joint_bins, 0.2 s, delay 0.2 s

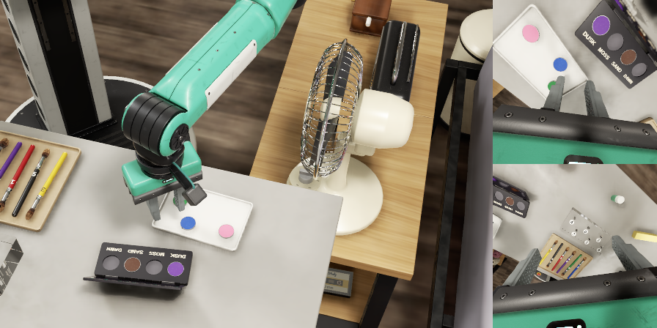R joints 79 49 -58 95 -96 114 -138, 610 -332 258, 0 0 -100, 0 -100 0, 110. L joints 79 7 -86 71 -102 89 -120, 648 -43 58, 0 1 -100, -7 -100 -1, 32. Torso joints 600. Camera 1235 -258 991, -51 32 -80, 50 86 2

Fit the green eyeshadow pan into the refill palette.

128 128 128 128 128 128 128 255 124 136 126 140 125 125 137 73 128
